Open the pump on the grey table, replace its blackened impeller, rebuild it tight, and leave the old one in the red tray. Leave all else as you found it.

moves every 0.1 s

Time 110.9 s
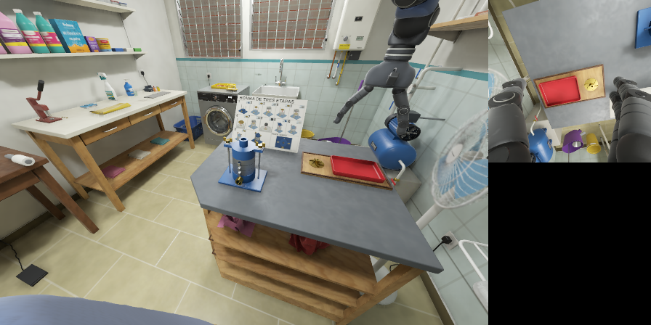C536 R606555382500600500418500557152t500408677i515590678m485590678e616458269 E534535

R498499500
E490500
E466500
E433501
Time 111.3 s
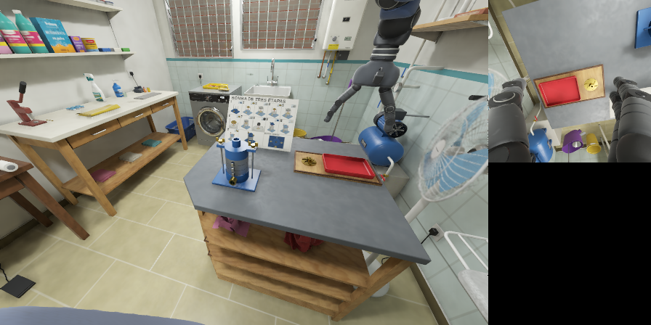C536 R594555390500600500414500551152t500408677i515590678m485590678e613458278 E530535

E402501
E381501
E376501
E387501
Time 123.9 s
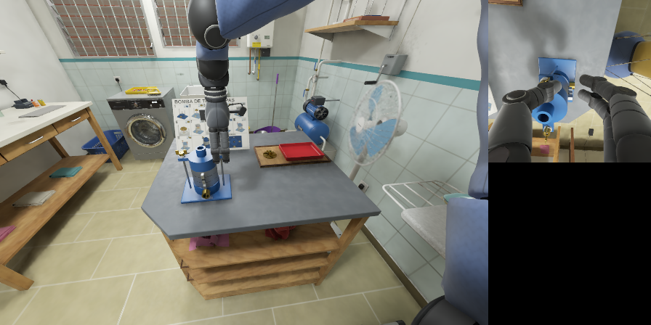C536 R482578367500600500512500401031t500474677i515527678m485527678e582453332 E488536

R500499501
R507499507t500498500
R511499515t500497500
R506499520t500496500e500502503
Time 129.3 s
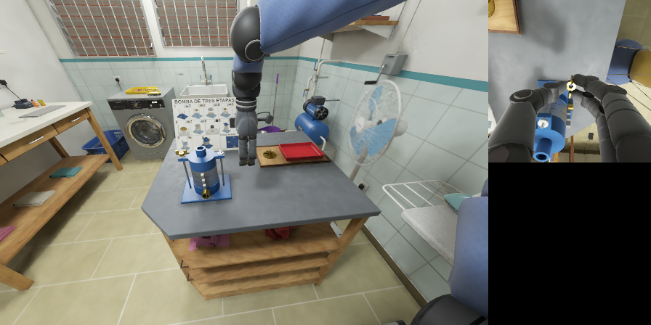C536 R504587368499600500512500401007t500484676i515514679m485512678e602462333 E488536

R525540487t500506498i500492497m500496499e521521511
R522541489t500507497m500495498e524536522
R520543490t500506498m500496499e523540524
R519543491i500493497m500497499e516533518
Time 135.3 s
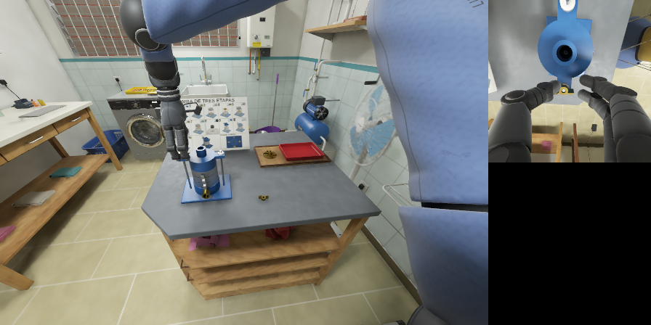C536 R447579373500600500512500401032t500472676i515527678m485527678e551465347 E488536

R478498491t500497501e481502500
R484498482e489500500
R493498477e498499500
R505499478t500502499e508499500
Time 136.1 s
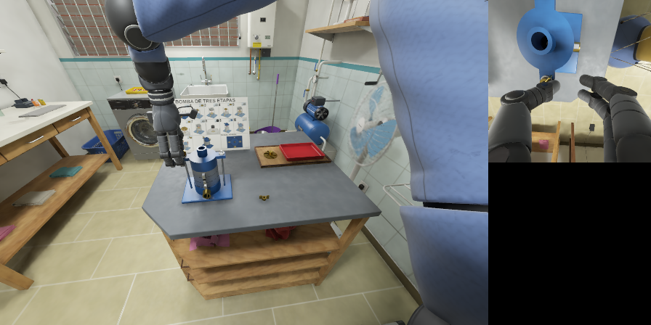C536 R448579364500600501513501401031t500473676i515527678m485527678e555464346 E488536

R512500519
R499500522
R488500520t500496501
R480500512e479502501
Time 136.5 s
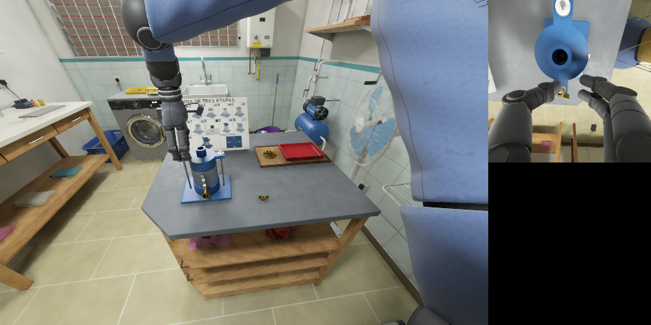C536 R448579372500600500512500401029t500475676i515527678m485527678e554465347 E488536

R477499501t500495501e478501499
R479498490t500496501e482501499
R485498482e489500499
R495498478
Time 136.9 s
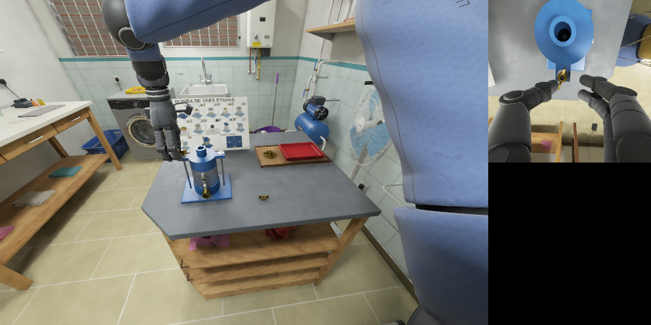C536 R441579370500600500512500401036t500468677i515527678m485527678e547464346 E488536

R505499477t500502500
R514499483t500504499
R521499491t500505499
R524499503t500504499
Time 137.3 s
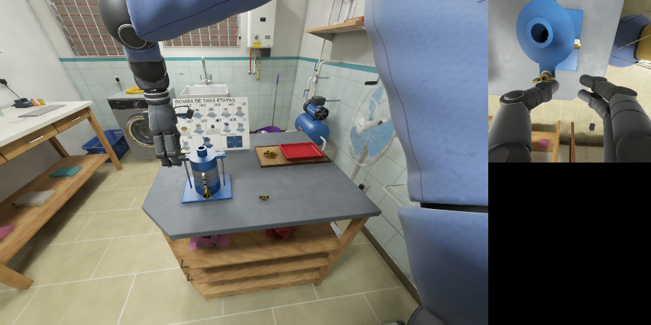C536 R446579363500600501513501401033t500471677i515527678m485527678e553464346 E488536

R521498513t500502500
R510500520e505502502
R498501523t500497501e494503502
R487500518e484504503
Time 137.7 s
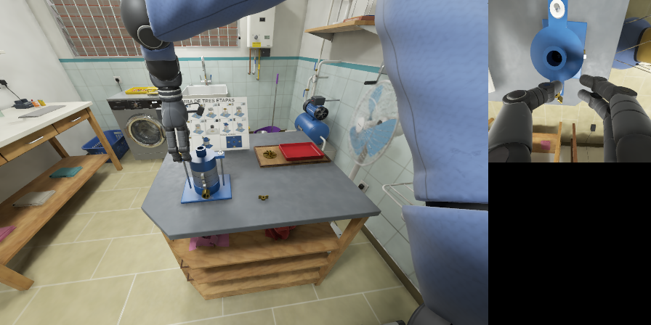C536 R450578370500600500513500401029t500476676i515527678m485527678e555464346 E488536

R480499511t500495501e480504503
R477498500t500496501e479502501
R478499489t500497501e482501500
R486499481
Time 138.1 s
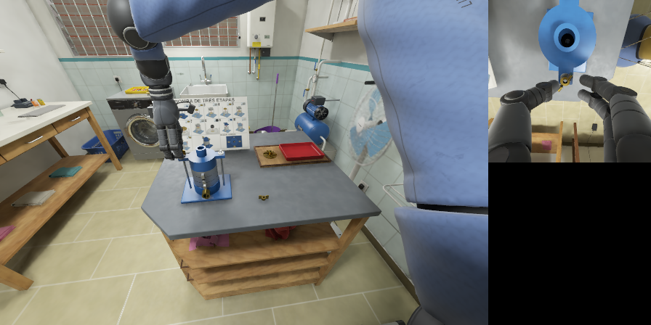C536 R442578371500600500512500401035t500470677i515527678m485527678e547465346 E488536

R496498477
R507498478t500502499
R515498483t500503499
R521499493t500504499
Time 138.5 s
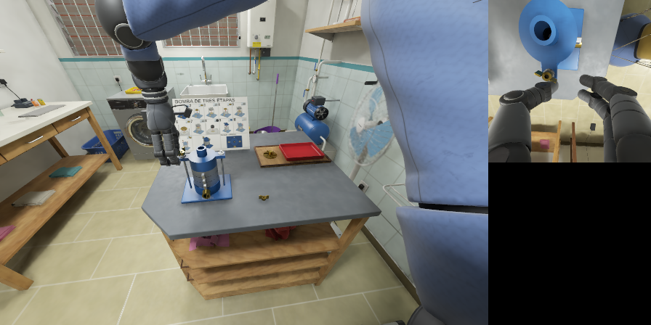C536 R443578363500600501513501401036t500469677i515527678m485527678e551464346 E488536

R524500504t500504499
R519499515
R510500521e504502502
R497500522t500497501e492502502
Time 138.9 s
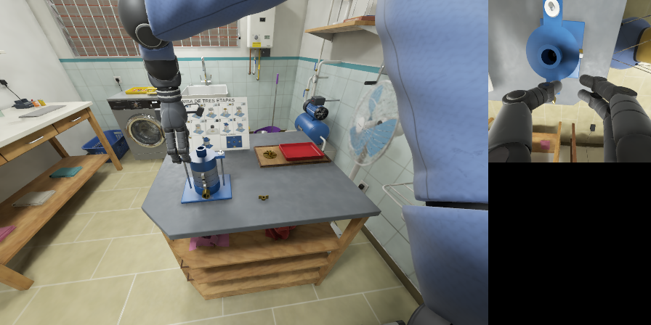C536 R450578368500600500513500401029t500475676i515527678m485527678e556464347 E488536

R486499518t500496501e484503503
R479500509t500495501e479504502
R476499499e478503501
R480498488t500497500e483501500
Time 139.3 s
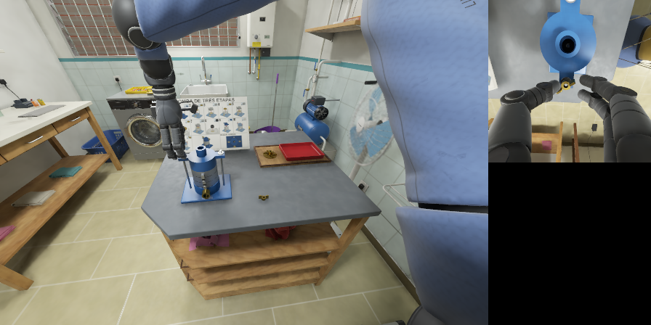C536 R445578373500600500512500401033t500472677i515527678m485527678e549465346 E488536

R487498480t500499500e491500500
R498499477e502500500
R507499478t500502500e511500500
R516498485t500504500e518500501
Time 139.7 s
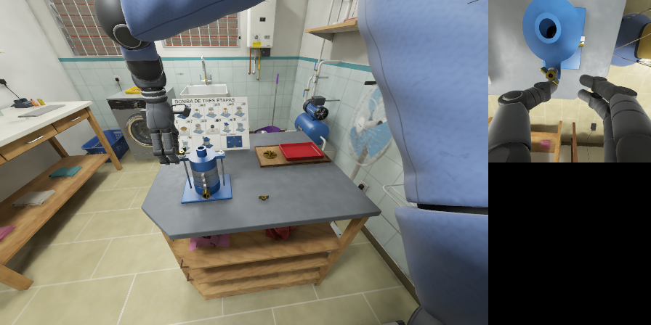C536 R442578364500600501512501401037t500467677i515527678m485527678e549464346 E488536

R522499494t500505499e521500502
R524500506e520501503
R519499514e515503503
R510500511e507503502
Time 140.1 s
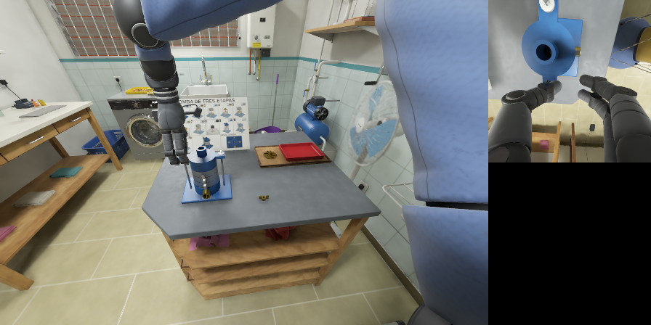C536 R449578365500600501513501401030t500475676i515527678m485527678e557464346 E488536

Rt500497501
hold
hold
hold
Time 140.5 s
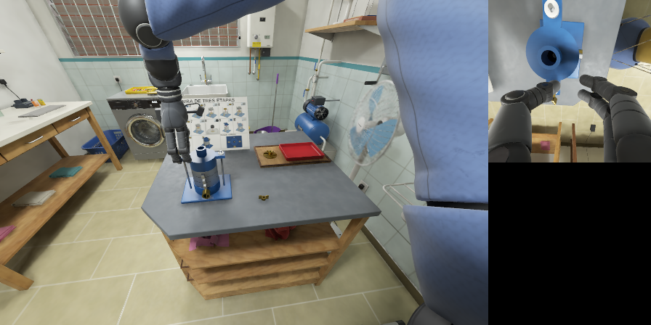C536 R451578367500600500512500401032t500472676i515527678m485527678e557464346 E488536

R497499509
R493499518
R485499517
R479499509
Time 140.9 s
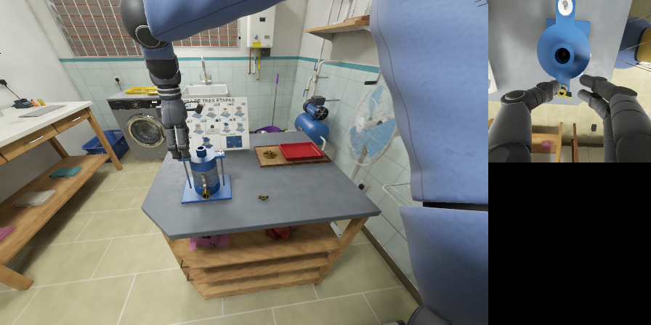C536 R448578373500600500512500401032t500472676i515527678m485527678e553465347 E488536

R478499496
R481499489
R491499493
R501500502
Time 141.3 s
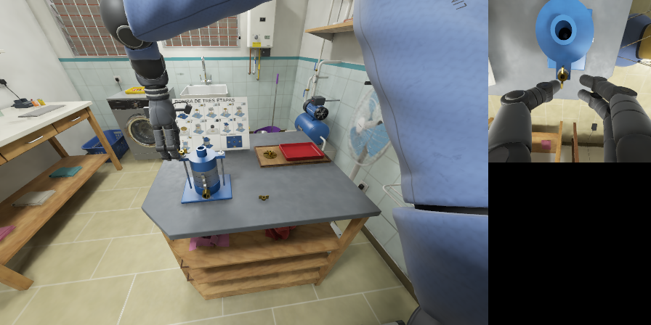C536 R441578371501600500512500401032t500472676i515527678m485527678e547465347 E488536

R507501508
R508501510e505501502
R506500508e504501501
R503499504e502502501
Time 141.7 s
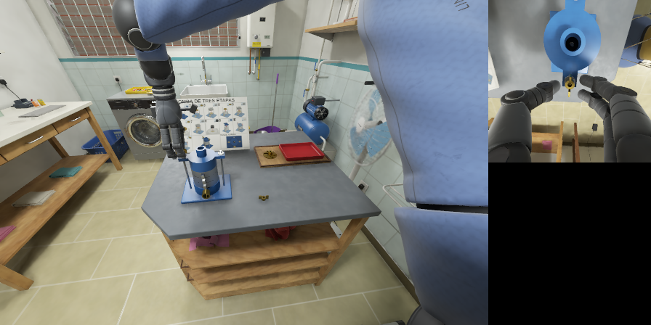C536 R444579375500600500512500401032t500472676i515527678m485527678e549465347 E488536

R501500501e501502502
hold
hold
hold
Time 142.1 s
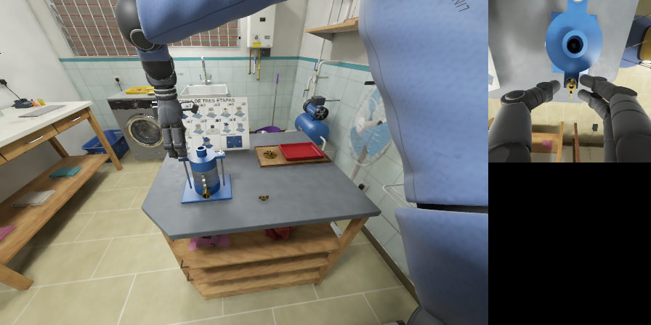C536 R444579376500600500512500401032t500472676i515527678m485527678e549466347 E488536

Rt500504500i500496500m500496500
Rt500505500m500495500
Rt500505500i500496500m500495500
Rt500505500i500496500m500495500
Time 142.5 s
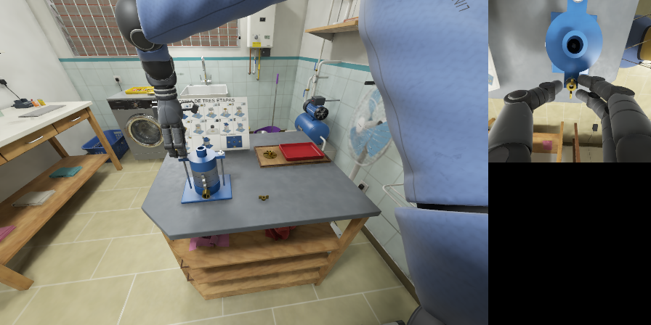C536 R444579376500600500512500401023t500477676i515523678m485522678e549465347 E488536

Rt500505500i500496500m500495500
Rt500505500i500496500m500495500
Rt500505500i500496500m500495500
Rt500505500i500496500m500495500
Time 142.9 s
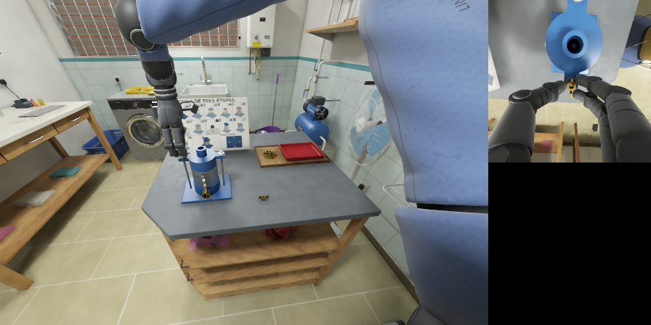C536 R444579376500600500512500401012t500483676i515518678m485516678e549465347 E488536

Rt500505500i500496500m500495500
Rt500499500i500496500m500495500
Rt500499500i500496500m500499500
Rt500503499i500499500m500498499
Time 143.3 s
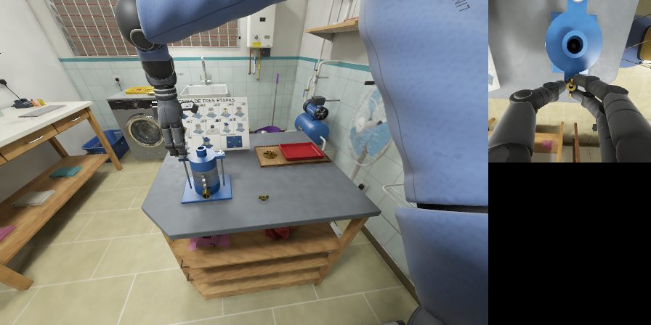C536 R444579376500600500512500401009t500482677i515515678m485513679e549465347 E488536

Rt500508497i500499499m500497498
Rt500510496i500497498m500495497
Ri500495498m500494498
Rt500508497
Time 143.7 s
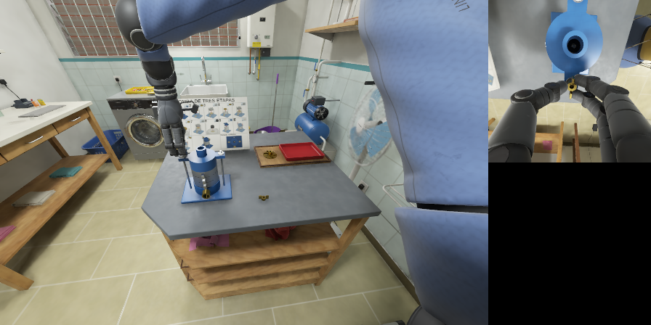C536 R444579376500600500512500401007t500485676i515516678m485513678e549466347 E488536

hold
hold
R500495499
R500490499
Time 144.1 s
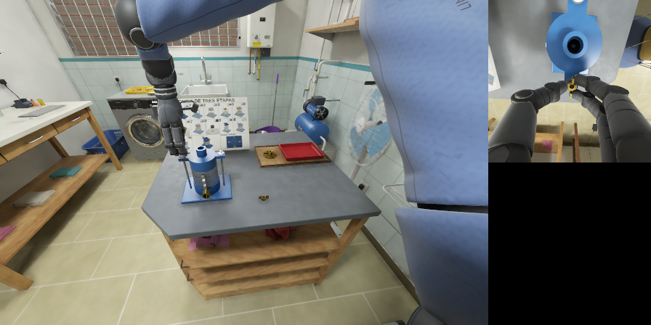C536 R445578376500600500512500401006t500486676i515516678m485513678e550465347 E488536

R499484498
R499481498
R499483498
R499488499
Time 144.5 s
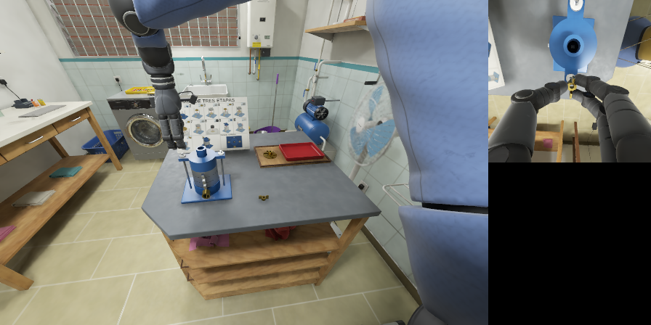C536 R445571376500600500512500401006t500486676i515516678m485513678e550462345 E488536

hold
hold
hold
R494498501
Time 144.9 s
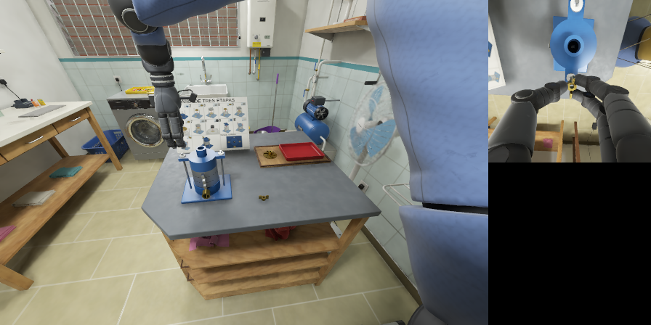C536 R444571376500600500512500401006t500486676i515516678m485513678e550462344 E488536

R487498505
R475502511
R466509517e462511504
R463522519500500500500t500507498i500494498e459517508
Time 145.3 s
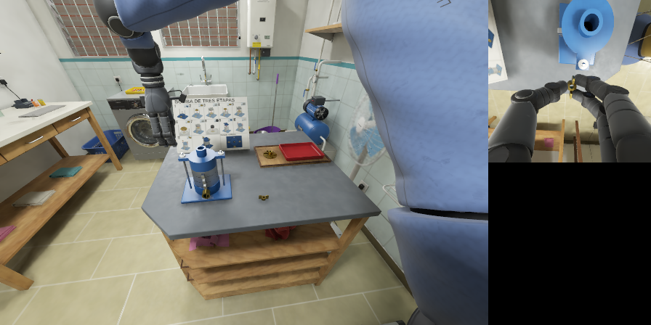C536 R433573382501600500512500401006t500486676i515516678m485513678e539464345 E488536

R464532518
R467538516
R472541514
R480546509
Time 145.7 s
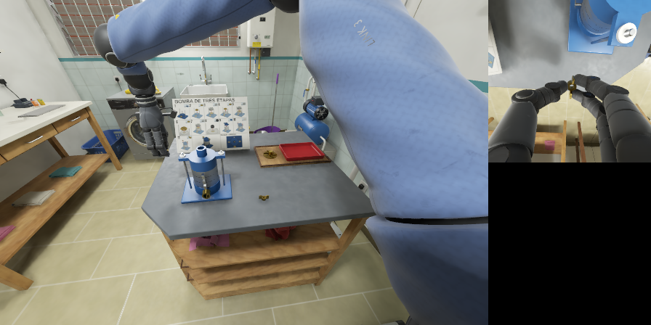C536 R420591389501600499512499401006t500486677i515516678m485513678e523475350 E488536

R488550505e485531518
R494552502e491530518
R498550500e495530518
R500543499e498527516
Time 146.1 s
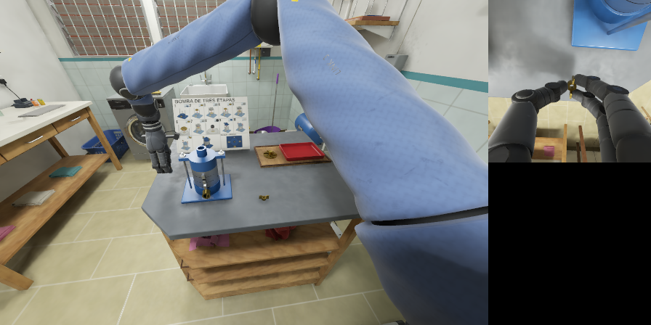C536 R418613390501600500512500401006t500486677i515516678m485513678e518487357 E488536

R501535499e498523513
R500524498e498517509
R500516498e498513507
R500511499e498509505
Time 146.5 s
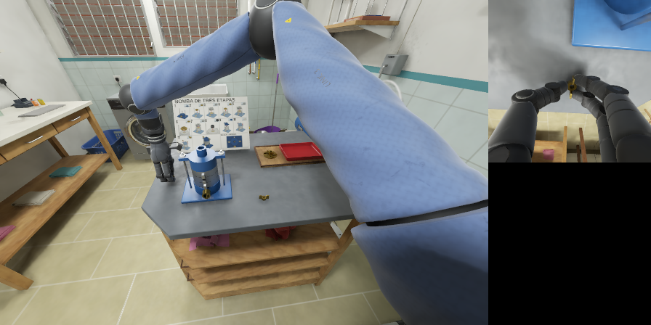C536 R418623390500600500512500401006t500486677i515516678m485513678e517494361 E488536

R500507499
R499503499
hold
R499500499
hold
Rt500505498i500495498m500495498
R499499499t500502499i500498499m500498499
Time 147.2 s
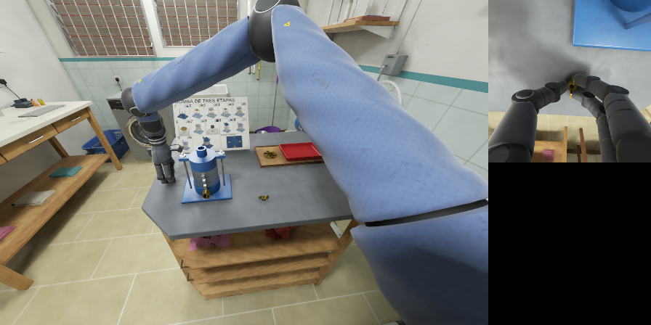C536 R418625390500600500512500401006t500486677i515516678m485513678e517495362 E488536

R499498499t500499500i500501500m500501500
R499497499t500498500i500502500m500502500
R500495499t500497500i500503500m500503500
R500491498t500496500i500504500m500504500
